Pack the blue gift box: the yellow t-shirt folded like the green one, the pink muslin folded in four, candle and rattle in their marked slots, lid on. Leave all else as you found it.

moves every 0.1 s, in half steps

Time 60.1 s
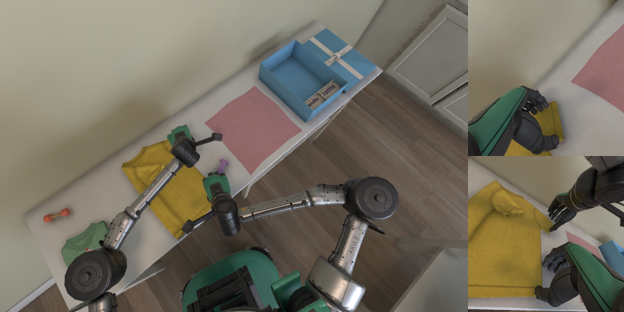C570 R482679285498600505463495593037t515520624i521573625m504573625r488573622l473575609e577621272 L457679331498600505543505410054t515488624i521418625m504418625r487418622l473416609e424631233

R501518496 L497520503e498522500
R499516496 L497516503502498500500e500514500
R501514496 L500512500
L498502500
hold
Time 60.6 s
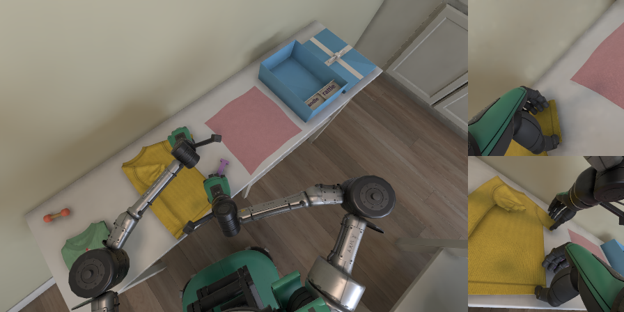C570 R482682284498600505463495593037t515520624i521573625m504573625r488573622l473575609e576622272 L456682331498600505543506410054t515488624i521418625m504418625r487418622l473416609e423634233

R500500500
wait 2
R500500498 L500500500
R500504498 L500504500
R500506500 L500508500
R500508500 L500508500
R500508500 L500508500
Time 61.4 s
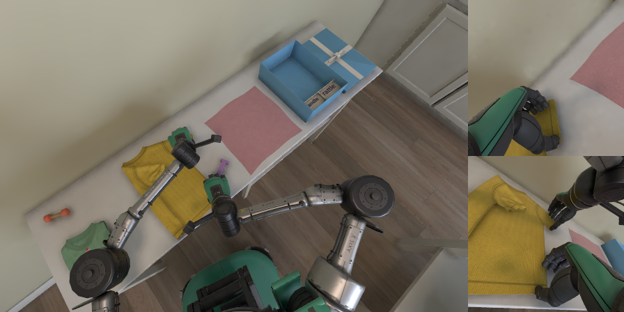C570 R482683284498600505463495593037t515521624i521573625m504573625r488573622l473575609e576622272 L456683331498600505543506410055t515488624i521418625m504418625r487418622l473416609e423634233

Rt500501500 L500510500
L500510500
Rt501500500
R500508502t501502500i500499500r500495500l500495500 Lt500497500i500501500m500501500r500505500l500505500
Rt501508499i500496500m500498500r500494500l500494500 Lt501492500i500504500m500502500r500506500l500506500
R499506502t501513498i500493499m500497500 Lt501486499i500507500m500504500
